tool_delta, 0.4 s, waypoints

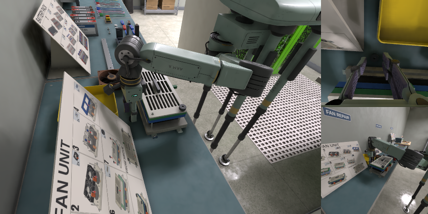R -63 469 438, 0 100 1, -37 -1 93, 42. Base. Camera 513, 7 70 71, 100 -9 0

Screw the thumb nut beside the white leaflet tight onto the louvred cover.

R500500523500500500500 B500500500
